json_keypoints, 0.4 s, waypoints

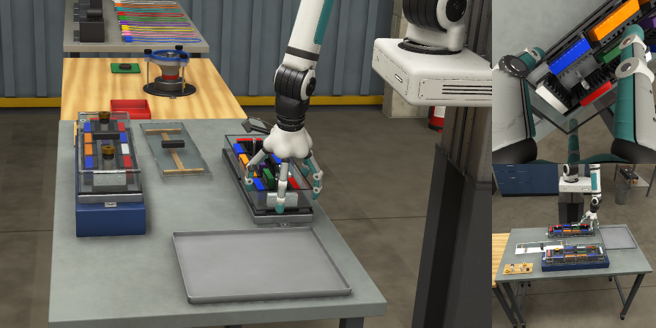R 407 160 920, -1 -21 -98, -100 -9 3, 131, tips 0 -77 147, 100 -33 140, 44 58 148, -43 57 147, -89 -29 145. Base. Camera 696 1819 1583, -11 -93 -35, -99 10 5
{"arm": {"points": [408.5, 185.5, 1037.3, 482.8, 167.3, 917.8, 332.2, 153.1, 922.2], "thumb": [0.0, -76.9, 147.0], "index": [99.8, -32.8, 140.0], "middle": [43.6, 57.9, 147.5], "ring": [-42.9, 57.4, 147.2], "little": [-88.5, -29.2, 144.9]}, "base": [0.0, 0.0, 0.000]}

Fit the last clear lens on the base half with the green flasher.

{"arm": {"points": [409.3, 189.3, 1031.4, 476.8, 168.6, 912.4, 339.9, 154.5, 916.9], "thumb": [0.0, -58.0, 148.2], "index": [100.0, -32.9, 140.2], "middle": [40.6, 43.5, 148.4], "ring": [-39.7, 43.0, 148.0], "little": [-88.6, -29.3, 144.8]}, "base": [0.2, 0.0, 0.000]}
